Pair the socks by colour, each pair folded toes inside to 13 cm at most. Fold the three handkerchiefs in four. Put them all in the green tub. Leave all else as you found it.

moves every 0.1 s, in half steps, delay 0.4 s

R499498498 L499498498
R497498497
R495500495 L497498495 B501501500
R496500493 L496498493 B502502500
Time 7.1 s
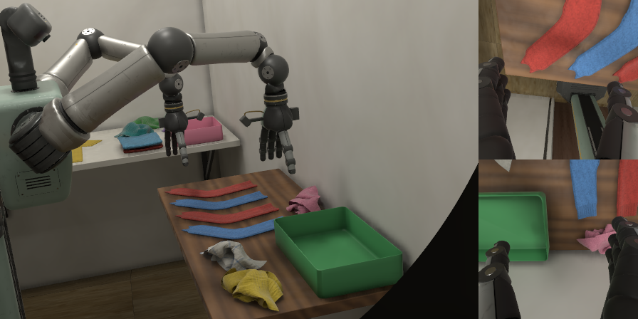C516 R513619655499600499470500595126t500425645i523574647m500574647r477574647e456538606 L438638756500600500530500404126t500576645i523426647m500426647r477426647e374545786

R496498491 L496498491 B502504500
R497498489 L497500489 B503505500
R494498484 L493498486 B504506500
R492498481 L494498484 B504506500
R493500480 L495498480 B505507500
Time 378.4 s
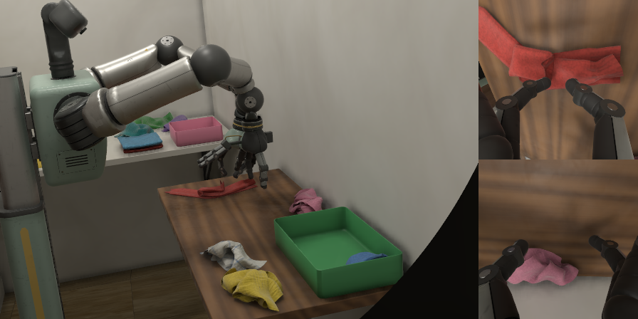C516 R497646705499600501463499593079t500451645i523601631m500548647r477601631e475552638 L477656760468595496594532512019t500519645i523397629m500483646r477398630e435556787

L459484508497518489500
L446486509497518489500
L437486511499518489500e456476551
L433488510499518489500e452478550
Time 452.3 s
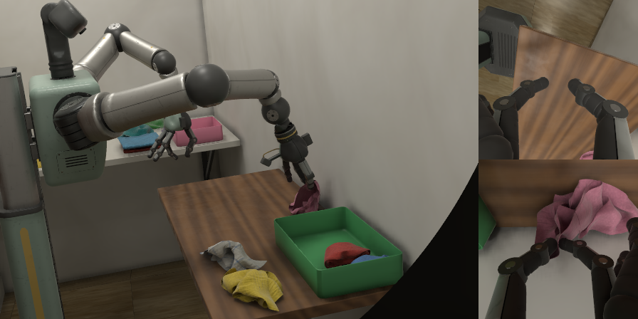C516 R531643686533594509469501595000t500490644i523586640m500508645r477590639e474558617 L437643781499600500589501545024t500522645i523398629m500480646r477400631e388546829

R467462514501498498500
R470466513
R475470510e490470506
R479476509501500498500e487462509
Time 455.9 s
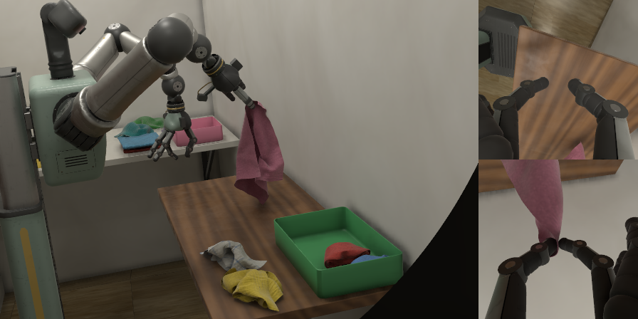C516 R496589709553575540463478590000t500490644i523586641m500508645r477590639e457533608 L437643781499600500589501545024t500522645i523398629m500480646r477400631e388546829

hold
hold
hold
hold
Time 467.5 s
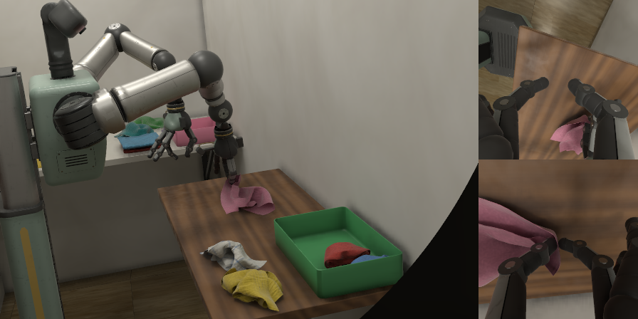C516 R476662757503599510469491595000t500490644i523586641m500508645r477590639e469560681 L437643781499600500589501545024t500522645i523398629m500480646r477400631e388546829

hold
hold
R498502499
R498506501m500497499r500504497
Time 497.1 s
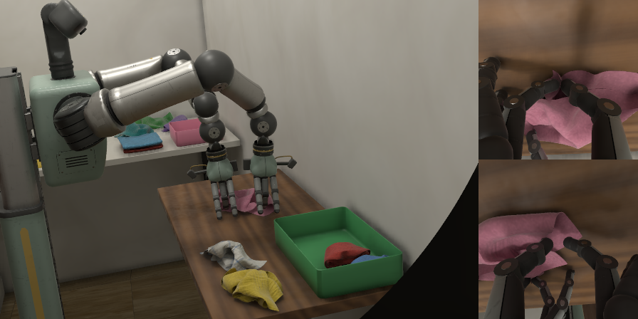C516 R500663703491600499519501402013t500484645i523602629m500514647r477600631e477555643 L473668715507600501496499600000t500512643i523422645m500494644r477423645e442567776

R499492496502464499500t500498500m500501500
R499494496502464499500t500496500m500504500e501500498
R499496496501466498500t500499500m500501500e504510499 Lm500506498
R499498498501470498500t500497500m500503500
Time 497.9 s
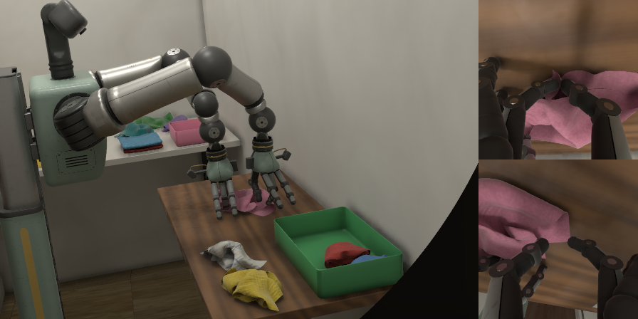C516 R501660700494600498565503424024t500478645i523602629m500520647r477600631e476554642 L473668715507600501496499600000t500512644i523422645m500494644r477423645e442567776

R498498499501478496500 Lt500495499
R498500501501478496500
R498500501501478498500 Lt500495498
R498500501502478499500 Lm500507497
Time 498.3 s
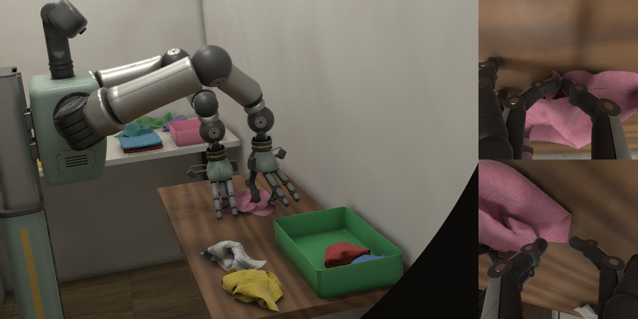C516 R501660700495600498579503438028t500476645i523602629m500522647r477600631e476552642 L473668715507600501496499600000t500512644i523422645m500494644r477423645e442567776

R496500501502480499500
R496500501501480498500 L498502499
R498500501501480498500
R498500501501482498500
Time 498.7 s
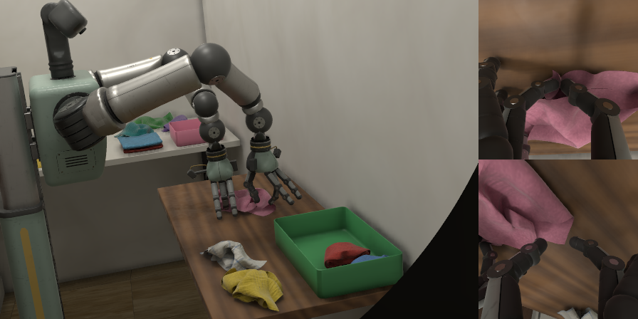C516 R501660700497600498588501453028t500476645i523602629m500522647r477600631e475551642 L473668716507600501496499600000t500511644i523422645m500494644r477423645e442567776

R498500501501482498500
R498500501502482499500
R498500501502486499500
R498500501501492498500
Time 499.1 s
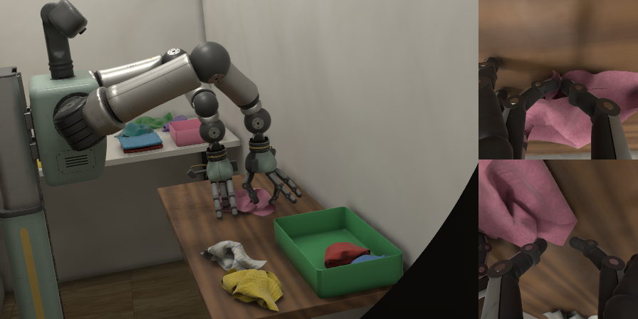C516 R500661701499600499594501467028t500476645i523602629m500522647r477600631e475550642 L473668715507600501496499600000t500511644i523422645m500494644r477423645e442567776

hold
hold
R498500499
R496508501
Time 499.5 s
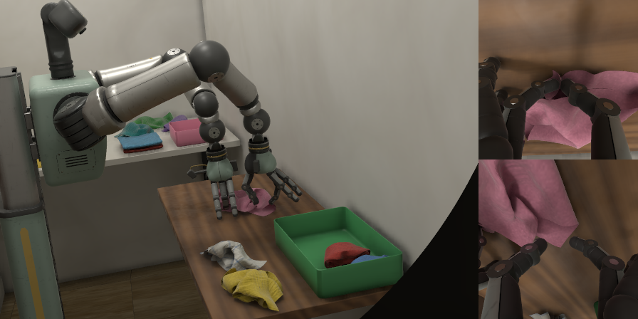C516 R500661701500600500597500477028t500476645i523602629m500522647r477600631e475550642 L473668715507600501496499600000t500512644i523422645m500494644r477423645e442567776

R493518502
R493524504
R495522503
R496512501
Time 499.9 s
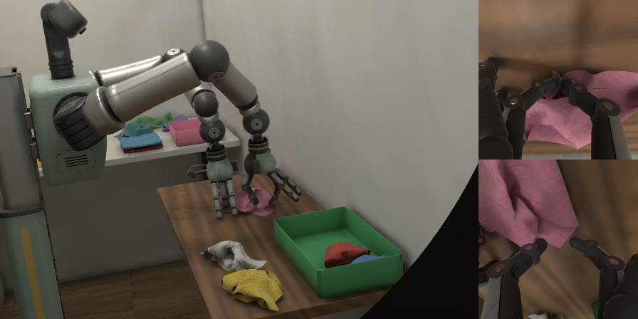C516 R500662701500600500598500478028t500476645i523602629m500522647r477600631e475550642 L473668715507600501496499600000t500512644i523422645m500494644r477423645e442567776

hold
hold
hold
hold
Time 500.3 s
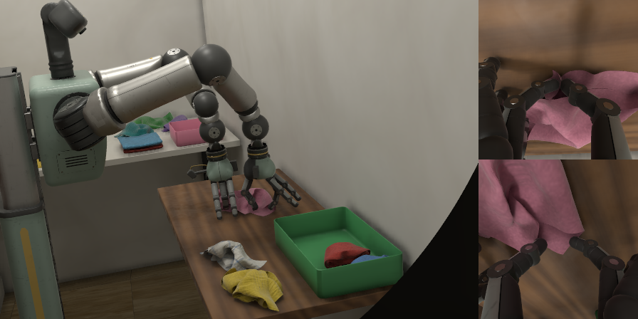C516 R499666702500600500598500478028t500476645i523602629m500522647r477600631e476553643 L473668715507600501496499600000t500512644i523422645m500494644r477423645e442567776

R500502500
R500504500
R498506501
R498506501
R498506499
R498506499t500498500m500501500
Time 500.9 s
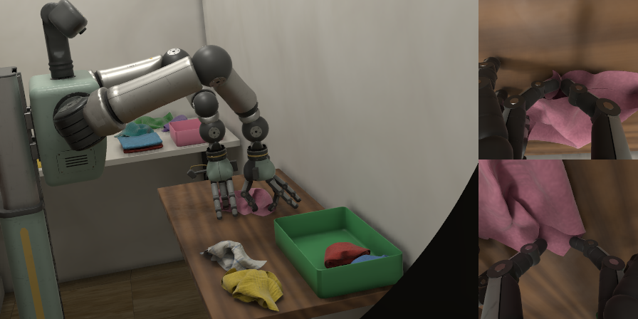C516 R500667701500600500598500478028t500476645i523602629m500522647r477600631e476553643 L473668715507600501496499600000t500512644i523422645m500494644r477423645e442567776

hold
hold
hold
Rt500497501m500502501
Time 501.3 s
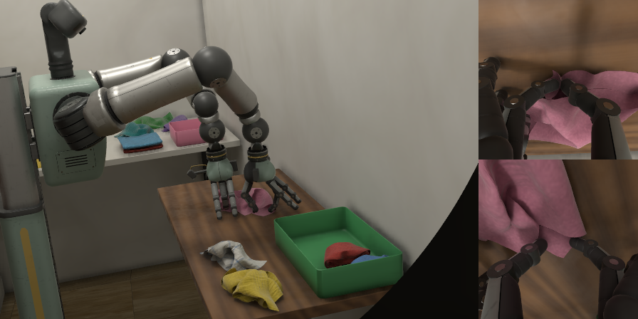C516 R499667702500600500598500478028t500476645i523602629m500522646r477600631e476554643 L473668715507600501496499600000t500512644i523422645m500494644r477423645e442567776

hold
R498506499
Rm500503501
Rt500496501
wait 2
Rm500504501
Rt500496501
Rt500499500m500499500r500502498
Rt500503499i500498502m500493498r500501499
Rt500507499i500495504m500489497r500497502
Ri500494505m500490497r500494505
Rt500506499i500494505m500493498r500494505
Rt500505499i500494505r500496503
Rt500498502i500506495m500507504r500504496
R498498499500500500500t500496503m500508504 L498498499
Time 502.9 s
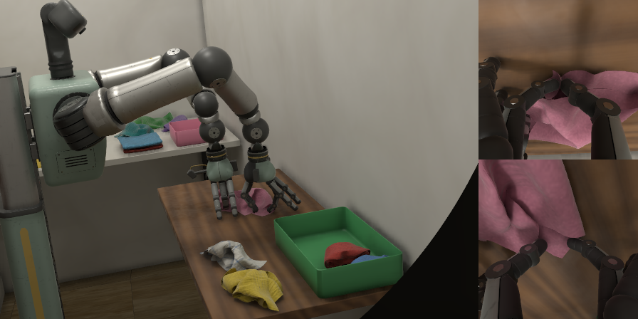C516 R499667702500600500598500478019t500479644i523599632m500515644r477596634e476554643 L473668715507600501496499600000t500512644i523422645m500494644r477423645e442567776

Rt500495503r500507494
Rt500495502m500505501r500508494
hold
Rt500495502m500504501
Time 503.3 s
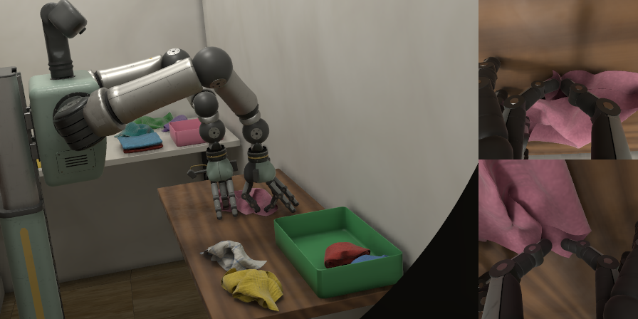C516 R499667702500600500598500478014t500482643i523598633m500514645r477594636e476554643 L473668715507600501496499600000t500512644i523422645m500494644r477423645e442567776

Rt500497502m500502501
R498500501t500499501m500500501
R498498501t500498500m500501500
R499496502t500495500m500503500
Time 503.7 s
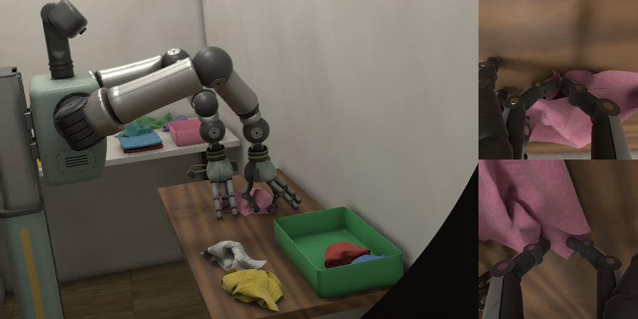C516 R499667702500600500598500478021t500480645i523602629m500519647r477603629e476554643 L473668715507600501496499600000t500512644i523422645m500494644r477423645e442567776

R500496500499500502500t500497500m500501500
R502496501501498502500t500497500m500502500
R502498501501498502500t500501500m500500499 L498500501
R502498501499498504500t500498500m500503500
R502500501499498504500m500503500
R501500502
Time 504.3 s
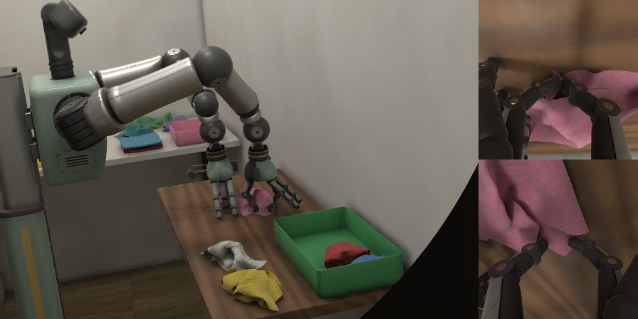C516 R500667702499600500598501478026t500477645i523602629m500520647r477603629e476553643 L473668715507600501496500600000t500512644i523422645m500494644r477423645e442567776

hold
hold
hold
R498500499
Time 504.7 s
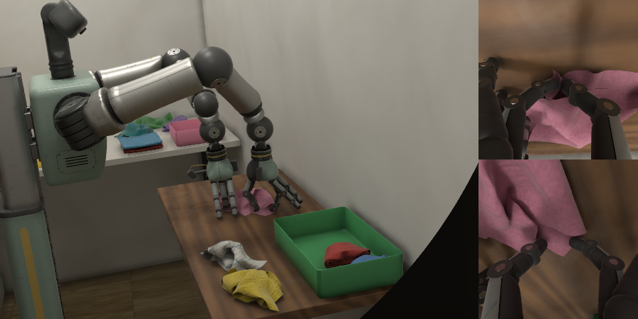C516 R501667702496600500598504480029t500476645i523602629m500523647r477603629e476554644 L473668715507600501496500600000t500512644i523422645m500494644r477423645e442567776

R498504499
R498506499t500499500m500501500
R496508499
Rm500502501
hold
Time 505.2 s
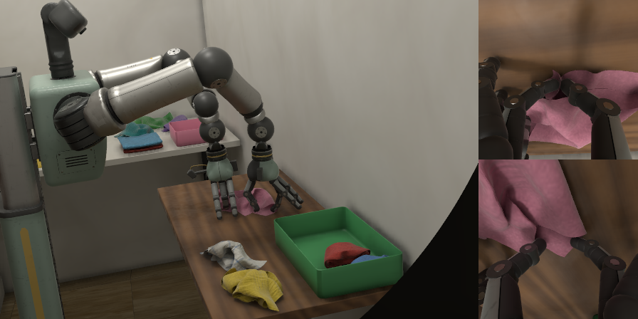C516 R501667702496600501598504480030t500475645i523602629m500523646r477603629e476554644 L473668715507600501496499600000t500512644i523422645m500494644r477423645e442567776

Rt500498499m500504501
R496508501
Rm500505502
Rt500498500
Rm500506503
Rt500500501
R496506499m500507503
hold
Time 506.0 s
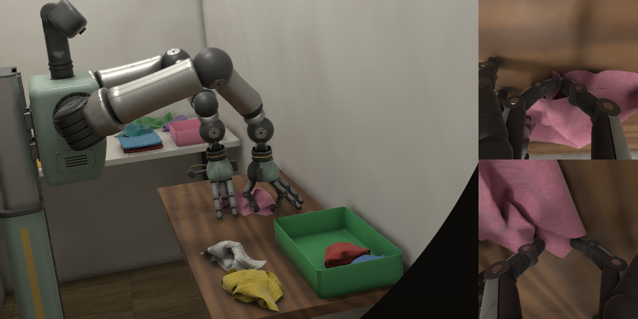C516 R501667702497600500598503480033t500472645i523602629m500523645r477603629e477554644 L473668715507600501496499600000t500512644i523422645m500494644r477423645e442567776

Rm500508503
hold
Rt500501500m500507503
Rt500505500m500499502
Rt500506500m500497501
Rt500506500m500496501
Rt500506500m500496501
R494506500t500506500m500496501
Rt500506500m500496501
Rt500506500m500496501
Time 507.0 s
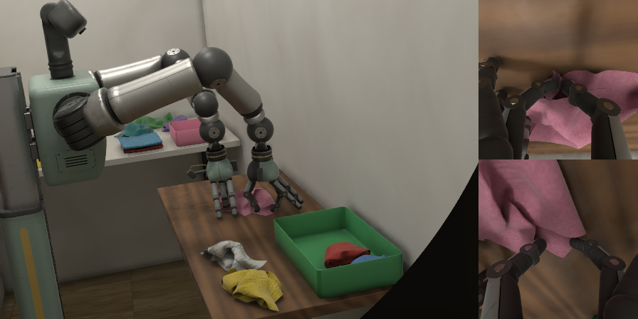C516 R501667702497600501598503480027t500477645i523602629m500521646r477603629e476554644 L473668715507600501496499600000t500512644i523422645m500494644r477423645e442567776

Rt500506500m500496501
R494508498t500506500m500496501
Rt500506500m500496501
R496508499t500506500m500496501
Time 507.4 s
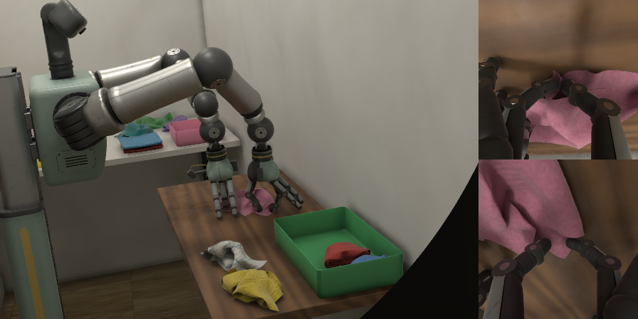C516 R501667702497600501598503480015t500483645i523602629m500516646r477603629e476554644 L473668715507600501496499600000t500512644i523422645m500494644r477423645e442567776

Rt500506500m500496501
Rt500506499m500496500
Rt500504499m500500501
R496508499t500505498i500499501m500494498r500499501
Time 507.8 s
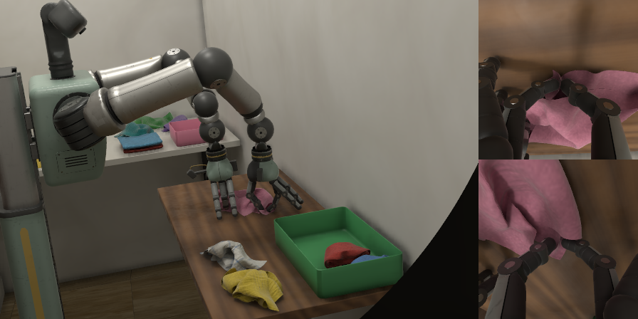C516 R501667702497600501598503480003t500489645i523602629m500510646r477603629e477554644 L473668715507600501496499600000t500512644i523422645m500494644r477423645e442567776

R496506499t500508496i500495504m500489495r500497503
Rt500510495i500494505m500486494r500494506
Ri500494505r500493506
Ri500494505r500492506
R498508499i500493505r500493505
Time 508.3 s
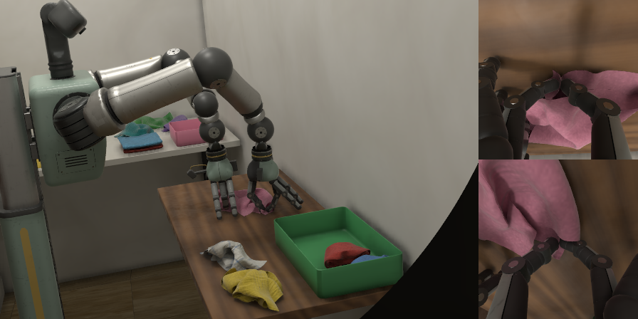C516 R501667702496600501598504480000t500491646i523601630m500509647r477602630e476554644 L473668715507600501496499600000t500512644i523422645m500494644r477423645e442567776

Ri500493505r500495504
Ri500493504r500494504
R496506499i500493504
Ri500493504r500497502
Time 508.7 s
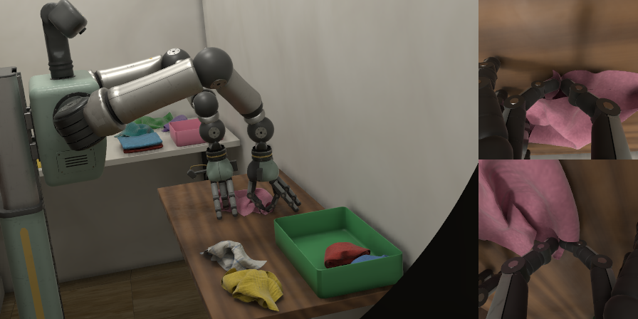C516 R501667702496600501598504480000t500491645i523593637m500509646r477592638e477554644 L473668715507600501496499600000t500512644i523422645m500494644r477423645e442567776

Ri500493504r500498501
Ri500494503
hold
Ri500497501r500498501
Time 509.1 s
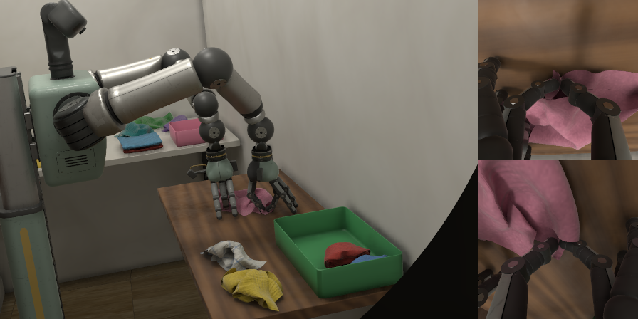C516 R501667702496600501598504480000t500491645i523585642m500509646r477587641e476554644 L473668715507600501496499600000t500512644i523422645m500494644r477423645e442567776

hold
R496502499r500497501 L499494502
R496496499500502500500 L499488502499504502500
R496486499r500497501 L498482501499506504500
R498478499501504498500r500496502 L498476501501506504500
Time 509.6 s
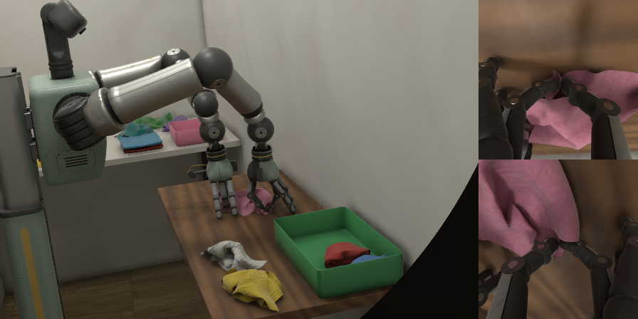C516 R501667702496600501598504480000t500491645i523578645m500509646r477584642e476554644 L473668715507600501496499600000t500512644i523422645m500494644r477423645e442567776

R498472499499504496500r500496502 L497472503500506506500
R498470501499504496500 L497470503498508506500
R498470501501506498500 L496472507499512504500
R498470501501508498500 L496472509499518504500
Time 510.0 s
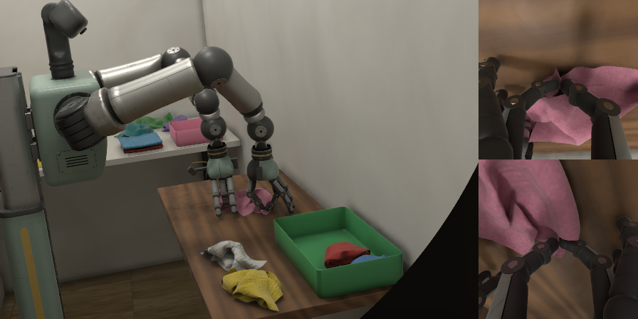C516 R501665702497600501597503478000t500491645i523578645m500508646r477581644e476553643 L473665716505600501499499600000t500512644i523422645m500494644r477423645e441565777

R496470499502512501500 L495470511498526501500
R494472498504514501500 L495470517497532497500
R494472500506514502500 L496470524497536495500
R494472500503512503500 L494472530497536495500
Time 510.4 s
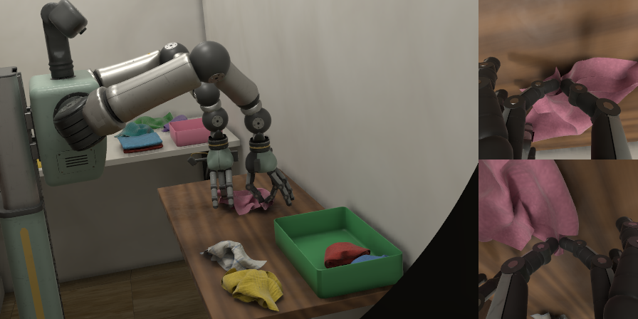C516 R501658702499600501596501473000t500491645i523578645m500508646r477578645e475549641 L473658717501600499511500599000t500512644i523422645m500494644r477423645e440561778

R492472498503512503500 L493474533497534497500e478476536
R492474498503514503500 L495474536497534497500e476476537
R490476497506514502500 L496476538497532497500e476480537
R490480497504512501500 L496478540497530497500
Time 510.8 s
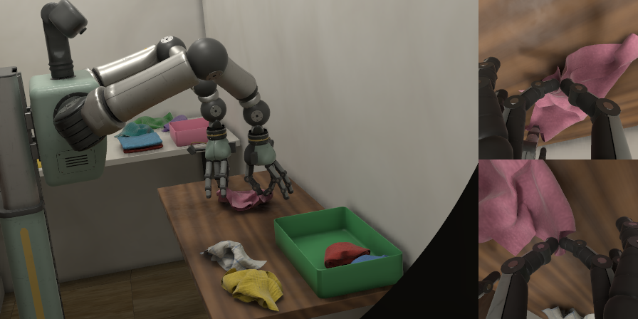C516 R500652702498600504593504463000t500491645i523578645m500508646r477578645e474547637 L472652722503600496537502593000t500512644i523422645m500494644r477423645e436556785

R492482498503510503500 L496482538497528495500
R492484500503508503500 L497484536499526496500
R490488499504508501500 L496486532499522498500
R492490498502508501500 L495488528498518499500
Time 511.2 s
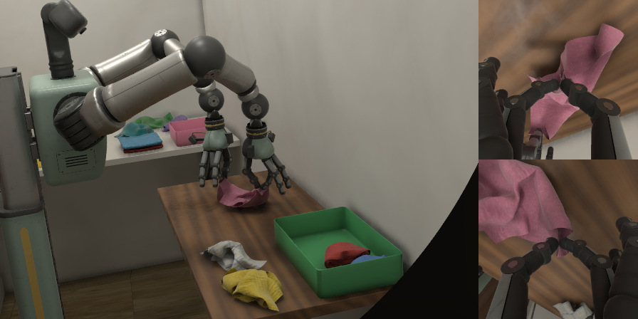C516 R499648701497600508589506455000t500491645i523578645m500508646r477578645e473546633 L472648730504600493555503583000t500512644i523422645m500494644r477423645e431551793

R495492497 L495492519498512499500
hold
hold
hold
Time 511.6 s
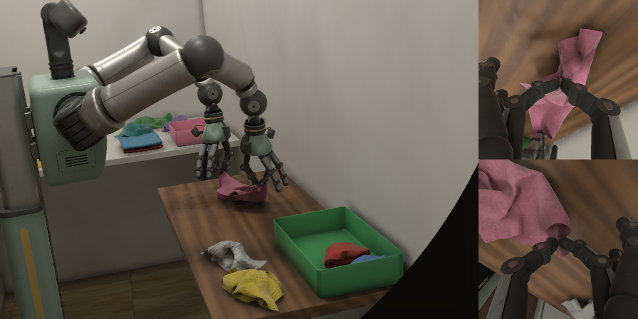C516 R497646701497599510586508450000t500491645i523578645m500508646r477578645e472545630 L471645737505599491569503572000t500512644i523422645m500494644r477423645e426549800

hold
L498498501
R498490501502500499500 L501490504501502498500
R498480501505502497500 L502480507500504494500
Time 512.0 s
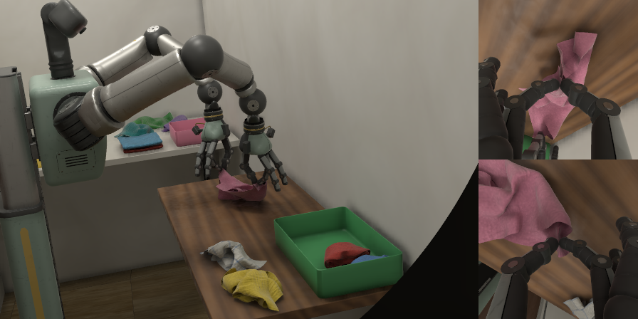C516 R497645701496599510586508450000t500491645i523578645m500508646r477578645e472545629 L471645738505599490570504571000t500512644i523422645m500494644r477423645e425549801

R498470499505502497500 L504472507500506492500
R498464499505502497500 L504466509500508492500
R498460499507502496500 L505460512498510491500
R498456499509502496500 L507456514498510491500
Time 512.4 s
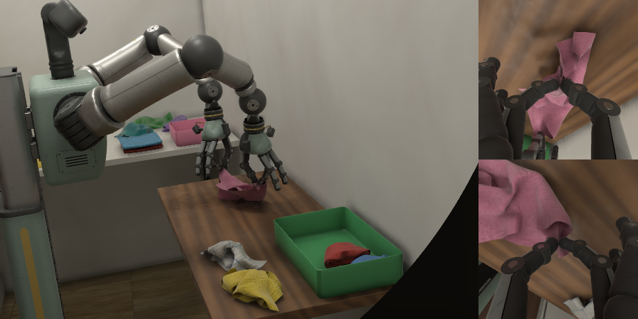C516 R497643701497599512586508449000t500491645i523578645m500508646r477578645e471545628 L472643738506599490571502570000t500512644i523422645m500494644r477423645e424548802

R498450499510502494500 L511450515499512489500
R498446501510502494500 L511448515499512487500e471476515
R498446501510504494500 L510444517499514487500e469476517
R498444499510504494500 L510444519499514487500e469480517
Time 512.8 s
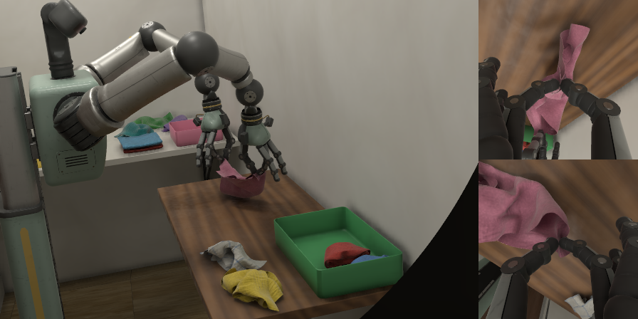C516 R497635701500599517585509448000t500491645i523578645m500508646r477578645e469542623 L474635741512599489576498565000t500512644i523422645m500494644r477423645e420544805

R498442499510502494500 L510444519497514487500e468482519
R500444500510502494500 L510444517497512487500
R499444502510502494500 L510444517499512487500
R498448501510504494500 L508448517499512487500
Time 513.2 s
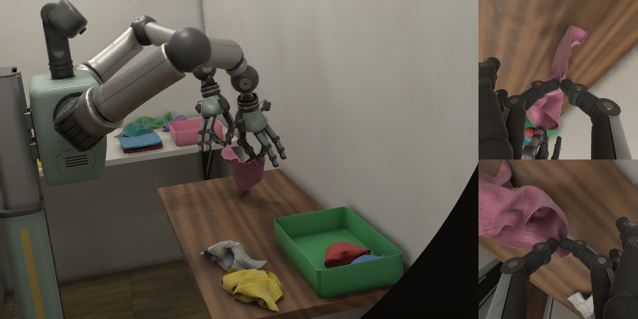C516 R497624701505597524584508447000t500491645i523578645m500508646r477578645e465539616 L477623744520597486582492557000t500512644i523422645m500494644r477423645e413539809

R498450501510504494500e482486481 L509450515499512487500
R498452499509502496500 L509454515499512489500
R498456499507502496500 L509458515498510491500
R498464499505502495500 L507464512498508491500
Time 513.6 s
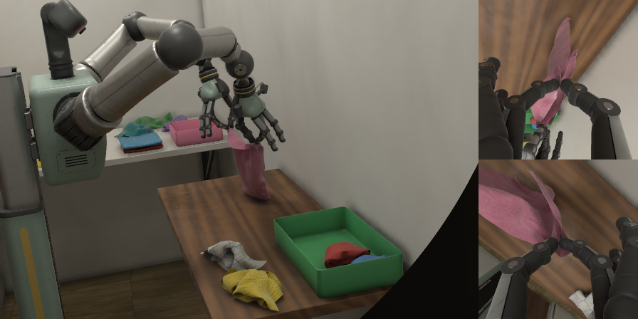C516 R498612701510595531584508446000t500491645i523578645m500509646r477578645e461536610 L480611748527595483586484549000t500512644i523422645m500494644r477423645e406536813

R498472499505502497500 L504470507500506494500
R498476499505500497500 L502478507500506494500
L501488504
R498494501
